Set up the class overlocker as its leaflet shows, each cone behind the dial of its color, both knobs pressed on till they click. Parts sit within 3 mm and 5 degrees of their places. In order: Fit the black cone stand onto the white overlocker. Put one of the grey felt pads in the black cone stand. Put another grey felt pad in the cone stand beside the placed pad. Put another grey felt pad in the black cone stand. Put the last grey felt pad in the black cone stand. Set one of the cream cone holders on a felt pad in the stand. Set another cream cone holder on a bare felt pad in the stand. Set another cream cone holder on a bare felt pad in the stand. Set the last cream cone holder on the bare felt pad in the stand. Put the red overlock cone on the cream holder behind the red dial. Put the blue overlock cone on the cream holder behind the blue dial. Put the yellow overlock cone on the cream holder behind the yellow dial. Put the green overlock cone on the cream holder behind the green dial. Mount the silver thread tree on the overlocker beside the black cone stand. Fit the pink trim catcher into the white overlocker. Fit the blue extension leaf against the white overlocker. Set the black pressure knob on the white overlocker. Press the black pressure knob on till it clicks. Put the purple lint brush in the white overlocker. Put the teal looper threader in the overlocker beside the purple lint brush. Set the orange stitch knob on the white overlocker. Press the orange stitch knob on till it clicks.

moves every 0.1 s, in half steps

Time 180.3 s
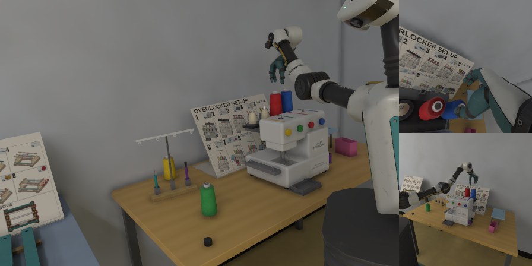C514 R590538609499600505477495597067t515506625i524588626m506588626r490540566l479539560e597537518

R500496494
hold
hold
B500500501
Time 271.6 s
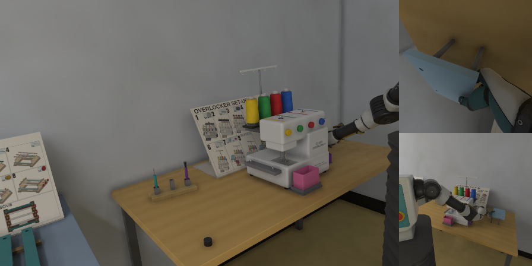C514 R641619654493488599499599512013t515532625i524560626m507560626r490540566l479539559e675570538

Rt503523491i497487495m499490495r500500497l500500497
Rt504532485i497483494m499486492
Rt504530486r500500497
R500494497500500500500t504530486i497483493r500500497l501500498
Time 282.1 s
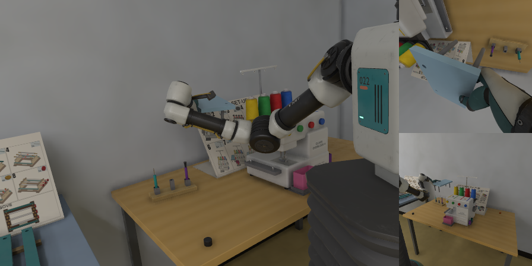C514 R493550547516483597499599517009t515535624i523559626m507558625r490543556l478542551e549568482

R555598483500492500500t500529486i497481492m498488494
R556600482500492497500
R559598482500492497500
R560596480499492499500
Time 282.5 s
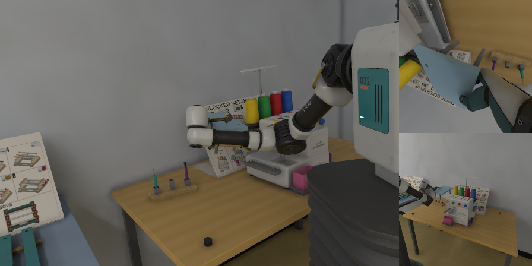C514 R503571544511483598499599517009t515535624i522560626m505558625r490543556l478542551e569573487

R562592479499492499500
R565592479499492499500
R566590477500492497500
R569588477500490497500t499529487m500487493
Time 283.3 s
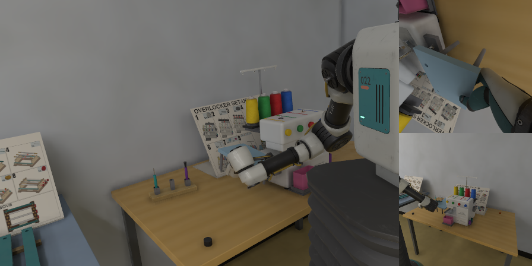C514 R529606535498485599498599515009t515535624i521560626m506558625r490543556l478542551e602573487

R534538488
R513524493
R500510497
hold
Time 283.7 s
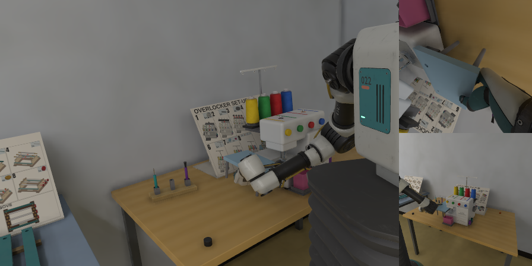C514 R533613534494485599499599515009t515535624i521560626m506558625r490543556l478542551e607574484

R499496499t498529487m500488494
hold
hold
hold
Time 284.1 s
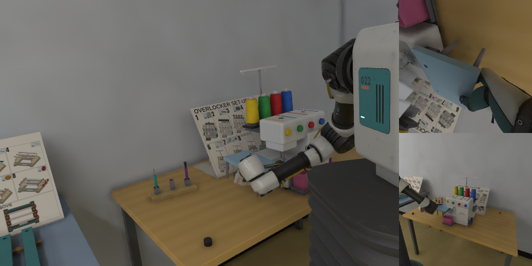C514 R533613534494485599499599515009t514535624i521560626m506558625r490543556l478542551e607574484

R499496499
R496496499
R494496500
hold
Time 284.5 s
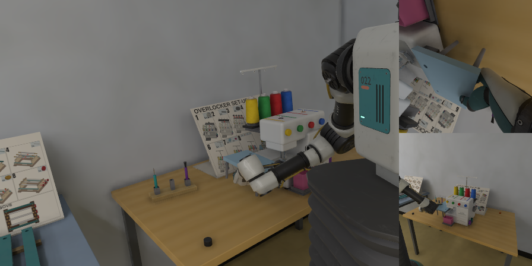C514 R533613534494485599499599515009t514535624i521560626m506558625r490543556l478542551e607575484

hold
hold
R501496499498498496500
R503496500494498492500
R504494501491500489500
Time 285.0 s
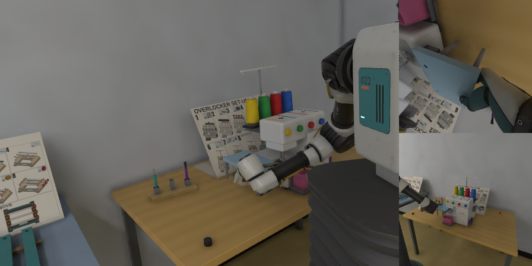C514 R533613534493487599501599513009t514535624i521560626m506559625r490543556l478542551e607574485

R504494501491500486500
R503494500494500489500
R503494500496500493500
hold
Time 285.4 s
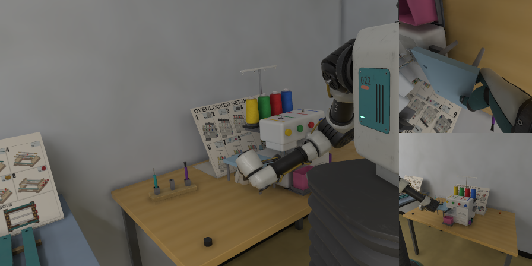C514 R534613535493493599508599508009t514535624i521560626m506558625r490543556l478542551e606571488

hold
hold
hold
hold
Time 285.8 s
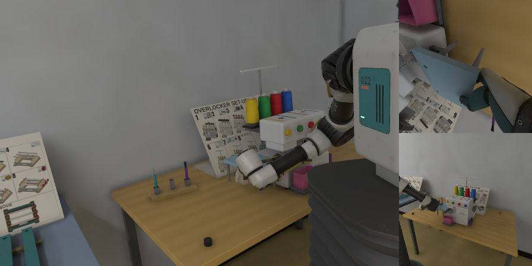C514 R534613535493494600508599507009t514535624i521560626m506559625r490543556l478542551e606570489

R499498499501502499500
R497502497501504499500
R497506497501504499500
R497508497
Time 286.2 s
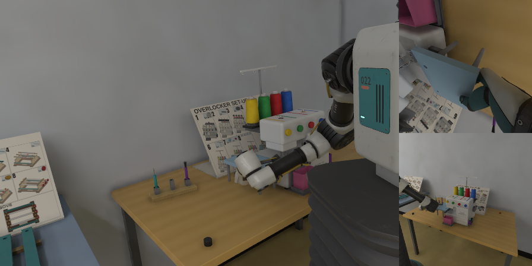C514 R533614535495493600509599507009t514535624i521560626m506559625r490543556l478542551e605573487

R500508497
R500508497
R500506497
R499506499
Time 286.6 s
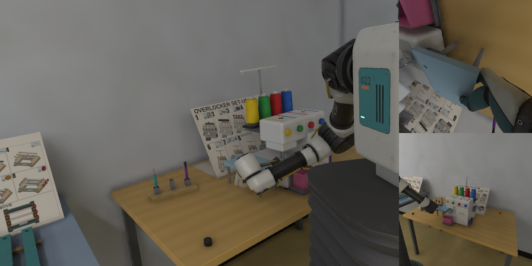C514 R533616535495493600509599507009t514535624i521560626m506559625r490543556l478542551e605575484

R499506499
R500508497
R500508497
R501508499
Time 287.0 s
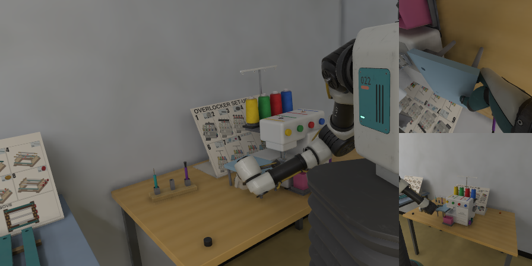C514 R533618535495493600509599507009t513535624i521559626m506559625r490543556l478542551e605577483

R500504500
hold
hold
R500500497t499522491i499486495m499490496
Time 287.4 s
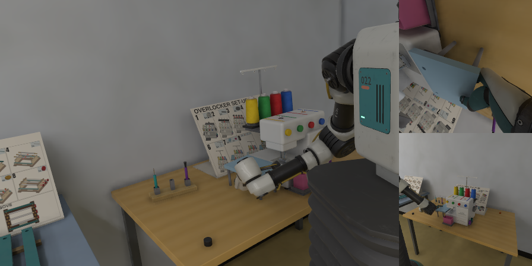C514 R533619535495493600509599508009t513535624i521559626m506559625r490543556l478542551e605577482

Rt499508498i500495499m500497499
Rt500499500i500501500m500501500
R500498500t500497500i500504500m500504500
Rt500496500i499505500m500506500
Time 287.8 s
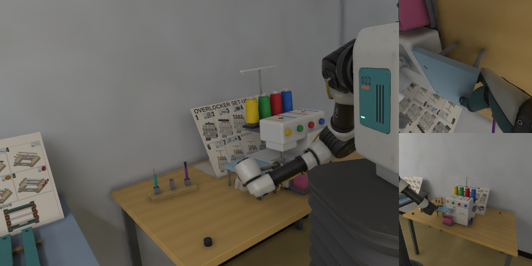C514 R534619535495493600509599508015t513531624i521562626m506561625r490543556l478542551e605577482

R499496499t501493499i500509499m500509500r500498504l500498504
Rt501494500i501506500m500506501l500499503
Rt502496500i502503499m500503500r500498507l501498506
Ri502500500r500500504l500500503
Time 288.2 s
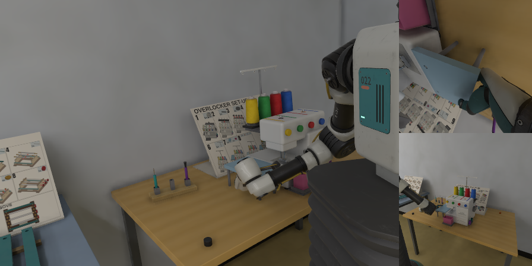C514 R533619535495493600509599508027t514525624i523568625m506568625r490541561l478540555e605577482

Rr500500503l500500503
Rr500500502l500500502
Rr500500502
Rr500500502
Rr500500502l501500501
R501496487
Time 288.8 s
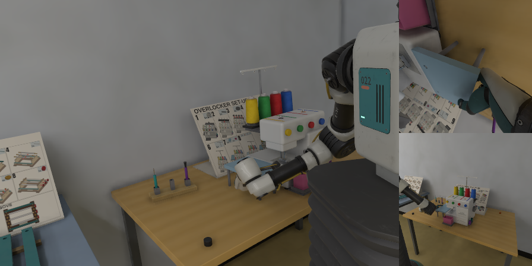C514 R533619535495493600509599508028t515525624i523568625m506568625r490541565l479540558e605577482

R502496469r500499501
R504498440l500499501
R504498415
R496498408496504504500t500494500i500507500m500507500
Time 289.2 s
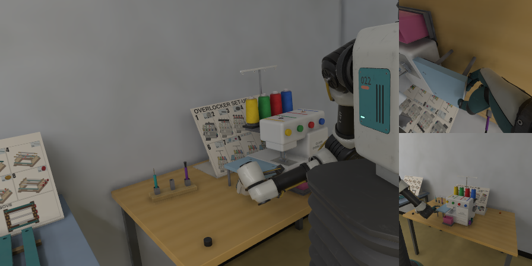C514 R534619523495493600509599507028t515525624i523568625m506568625r490540566l479539559e606583474

R480498417486508509500
R462500433476512513500
R452504435468516514500i500502500
R449504435465516516500
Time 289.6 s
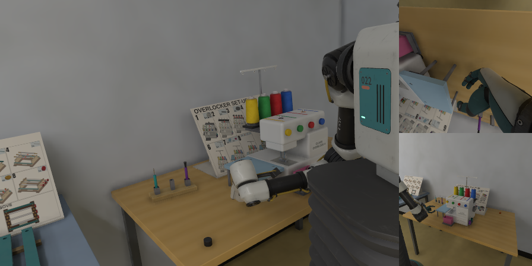C514 R528621509503510599500599490040t515520624i523575625m506574625r490540566l478539560e601591463

R447500433464516515500
R452500435464516515500
R452498438464516515500
R456500439465516516500
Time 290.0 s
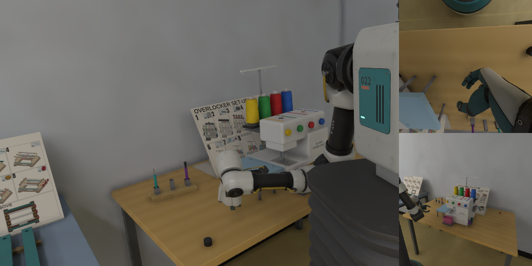C514 R518622496511535593488594467040t515519624i523575625m506575625r490540566l478539560e590594457

R457498440465514516500
R459498442464514515500
R460496443464514515500
R463496446464516515500
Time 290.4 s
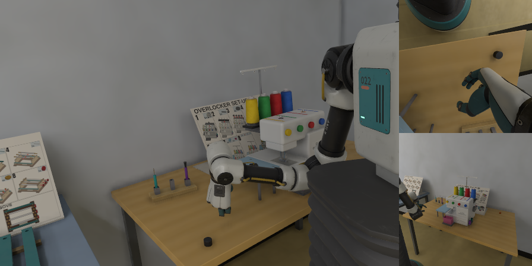C514 R510623485515557581474581448040t515519624i523575625m506575625r490540566l478539560e582595456

R466498446464516515500
R466496448464516515500
R468496450464514515500
R468496450462514516500
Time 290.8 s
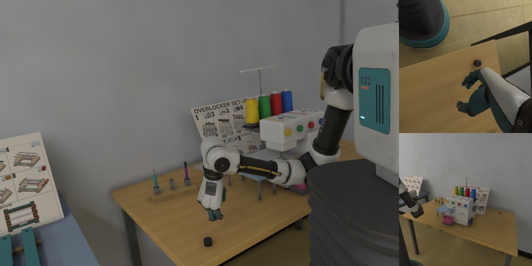C514 R504624474516576563461563433040t515519624i523575625m506575625r490540566l478539560e578593460

R469496451462514516500
R472496454464516515500
R473496455464516515500
R475498457464514515500
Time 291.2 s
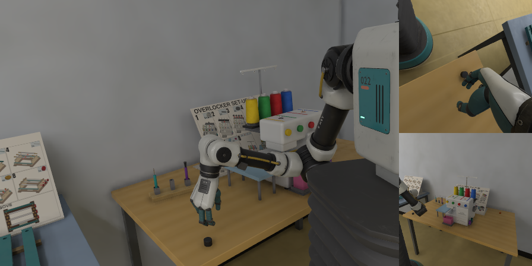C514 R498624464512591541448541425040t515519624i523575625m506575625r490540566l478539560e578590467

R476498458464514515500
R479498461464514515500
R482498466462516514500
R485496472465514514500
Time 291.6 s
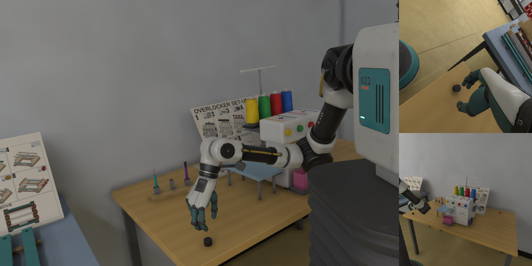C514 R493624456506599516437516424040t515519624i523575625m506575625r490540566l478539560e581585475

R488496480469512512500
R494498486476510510500
R497498494483506506500
R498498496492504503500
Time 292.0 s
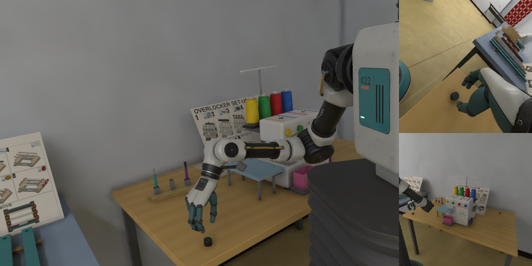C514 R492624454501600501433501426040t515519624i523575625m506575625r490540566l478539560e585580482

hold
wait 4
R501498499
R501500499
hold
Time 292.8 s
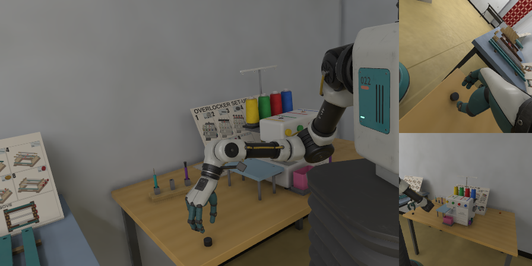C514 R492625454501600500432501426040t515519624i523575625m506575625r490540566l478539560e585580482

R501498499
hold
hold
R500516497499496501500
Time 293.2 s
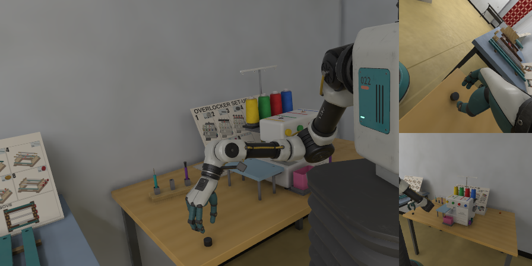C514 R492625454501600500432501426040t515519624i523575625m506575625r490540566l478539560e585580482

R499536499499494501500
R499552499499494501500
R500552497t500505500i500495500m500496500
R500540497
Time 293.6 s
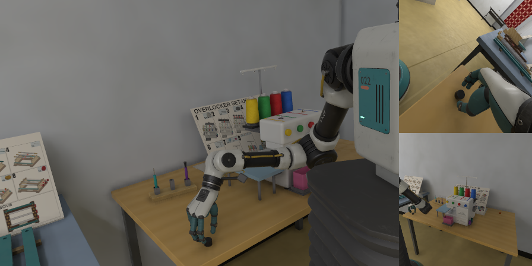C514 R492635454500600499435499424036t515521624i523572625m506573625r490540566l478539560e585584477

R501522499i500495500m500496500
R500508500t500499500i500499500m500501500
R501502499t501506499i500497499m500497499r500500499l500500499
Rt500502500i500498500m500497500r500500501l501500500
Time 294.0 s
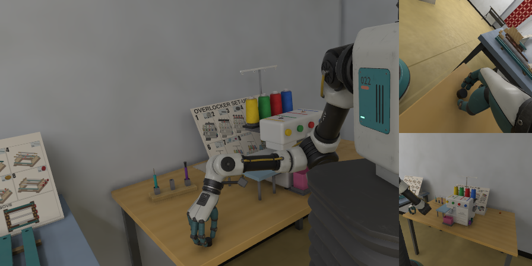C514 R492637454500600499435499424029t515525624i523568625m506570625r490540566l478539559e585585475

Rt501506499i500497499m500496499r500500499l501500499
Rt500501501i500497501m500497501r500500501l500500501
Rt500505500i500495500m500495500
Rt500510498i500495499m500495499r500500499l500500499
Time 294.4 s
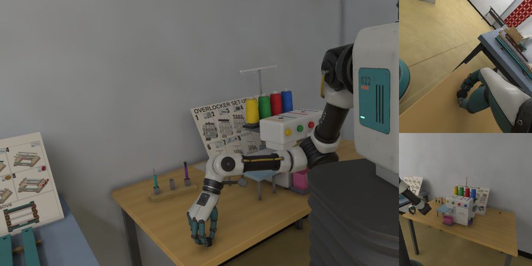C514 R492637454500600499435499424022t515528624i524565626m506565625r490540566l478539560e585585475

Rt502523492i499489496m500489496r500500497l501500497
Rt503525491i498488496m500490496
Rt503524491i498487496m499489496r500500497l501501497
Ri498486496m499488495r500500497
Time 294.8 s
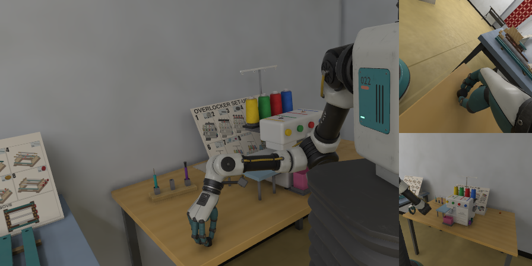C514 R492637454500600499435499424018t515532623i524565625m506564624r490540563l479539556e585585475

Rt503524491l501500498
Rr500500497l500500498
Rt503526490i497486495l500500498
Rr500500497l500500498
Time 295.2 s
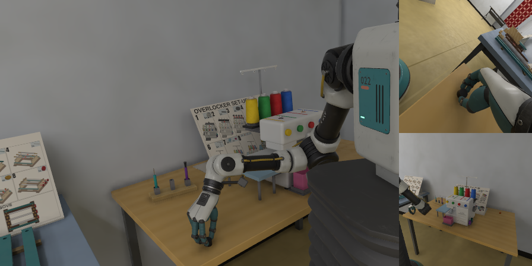C514 R492637454500600499435499424018t515531624i524564625m506563624r490540560l479540554e585585475

R500486497501498501500t503527489i497485495m500488495r500501497l500501498
R501468499
R499442504503490500500
R492416514501482499500
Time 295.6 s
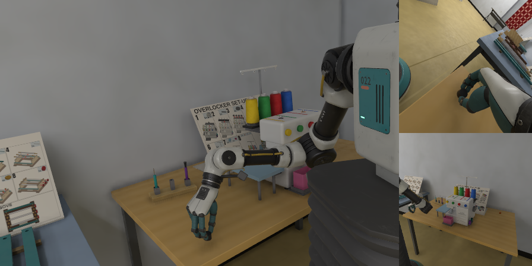C514 R492630454499600501438500422018t515531624i523564625m506564624r491541557l479541552e585583478

R485394524503474500500r499501499l500501499
R484386534503474500500
R484386540503476500500
R484388543501478499500r500502499
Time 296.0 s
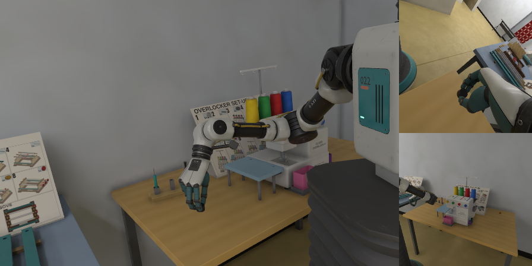C514 R488609461499600502452502412018t515531624i523564625m506564624r490541556l478542551e577567494

R484390543501480499500
R484390546500482500500
R486390547500484500500
R488388550501484501500
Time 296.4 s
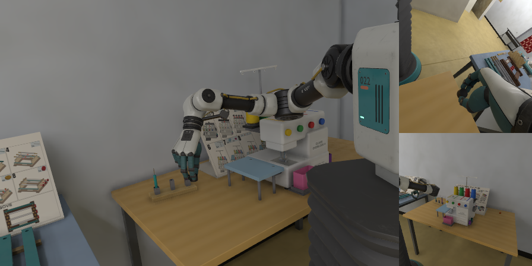C514 R485587471499600503463502407018t515531624i523564625m506564624r490543556l478542551e571549503

R491390547501484501500
R491388547501486501500
R493390545500486500500
R495396543501488499500
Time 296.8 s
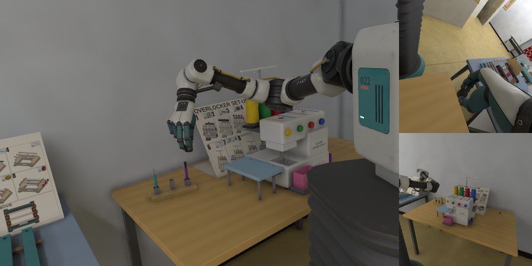C514 R484566480498600503473502404018t515531624i523564625m506564624r490543556l478542551e565541505

R498414534500488500500
R501440523500492500500
R503466511500494500500
R503482503
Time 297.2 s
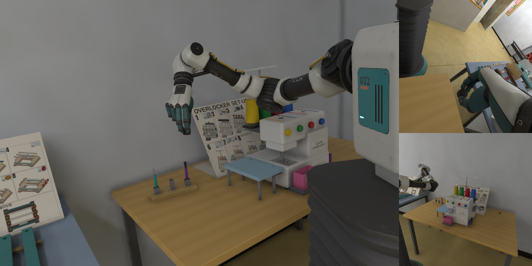C514 R484556485497600503478502403018t515531624i523564625m506564624r490543556l478542551e559540503

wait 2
R501498499
hold
B501499494
B503497484
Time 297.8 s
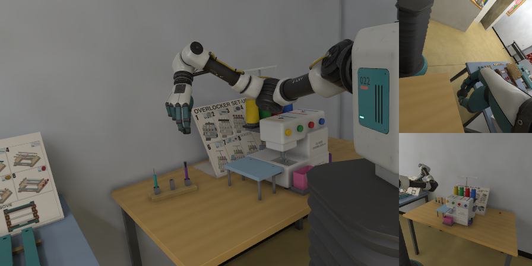C514 R484556486497600503477502403018t515531624i523564625m506564624r490543556l478542551e558540503

B505496471
B506494459
B508492449
B510490439
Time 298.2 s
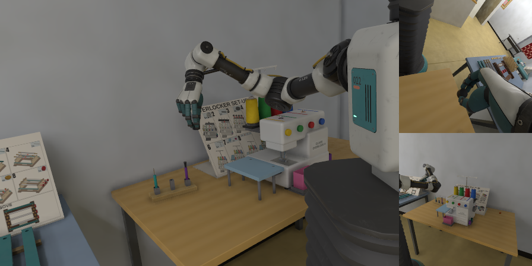C514 R493556499498600503467502406018t515531624i523564625m506564624r490543556l478542551e569540509

B511490432
B512489425
B513488422
B513487419
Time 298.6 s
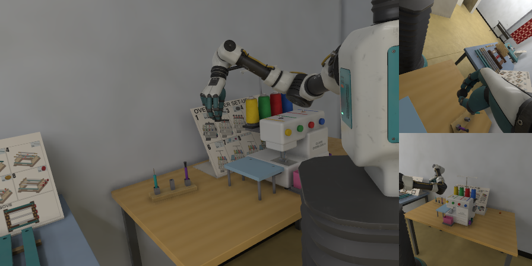C514 R514556522498600504448502415018t515531624i523564625m506564624r490543556l478542551e591540516

B513487418
B512487420
B512488423
B511489429
